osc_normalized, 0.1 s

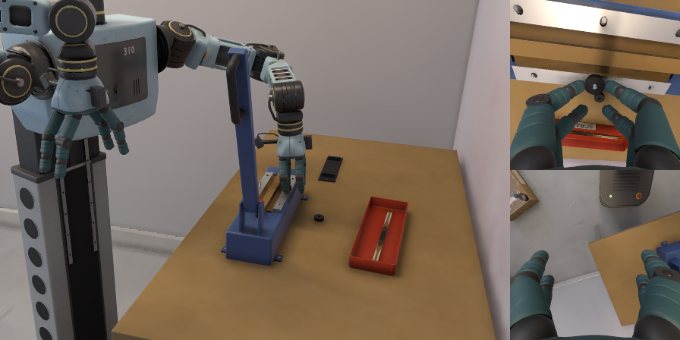R 329 -261 305, 0 0 -100, 0 100 0, 112, tips 19 -66 131, 19 66 131, -19 66 131, -19 -66 131. L 432 262 97, 11 5 -99, -43 90 0, 22, tips 19 19 131, 19 -19 131, -19 -17 131, -19 18 131. Base. Camera 1034 -813 640, -51 77 -38, 82 57 3

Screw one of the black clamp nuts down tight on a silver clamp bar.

[0.000, 0.000, 0.000, 0.000, 0.000, 0.000, -1.00, 0.000, 0.000, 0.000, 0.000, 0.000, 0.000, 0.000, 0.000, 0.000, 0.000, 0.000, 0.000, 0.000, 0.000, 0.000, 0.000, 0.000, 0.000, 0.93, 0.000, -0.062, -0.030, 0.000, 0.107, -0.061, 0.000, 0.099, -0.053, 0.000, -0.100, -0.053, 0.000, 0.000, 0.000]
